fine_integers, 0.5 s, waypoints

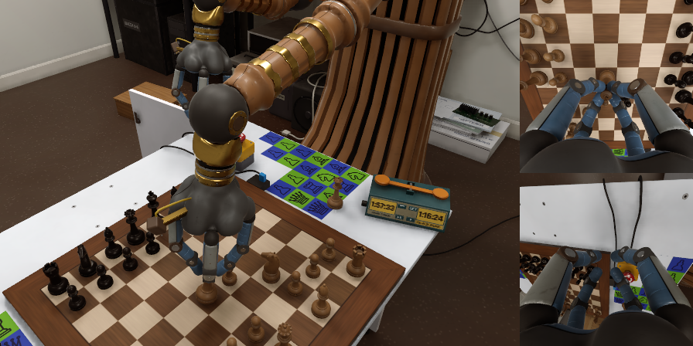R 560 -169 143, 25 6 -97, -69 71 -13, 31, tips 0 -26 179, 25 0 179, 0 25 179, -25 0 179. L 870 178 97, 15 -1 -99, 70 -71 12, 11, tips 0 15 179, 16 0 179, 0 -15 180, -16 1 179. Camera 1173 556 653, -61 -52 -60, -65 76 0
56041,-16948,14269,-11051,26624,-558,3146,0,-2589,17906,2516,-10,17882,1,2517,17882,-2516,-9,17881,86987,17799,9677,28341,11701,2134,1126,0,1543,17909,1583,-13,17875,-49,-1543,18001,-1606,55,17883

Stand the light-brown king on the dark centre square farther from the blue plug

56053,-16974,14252,-11051,26627,-564,3140,0,-2590,17904,2554,1,17898,1,2554,17899,-2554,2,17897,87049,17787,9613,28341,11705,2142,1623,0,1721,17927,1855,20,17906,-16,-1826,18016,-1918,27,17905
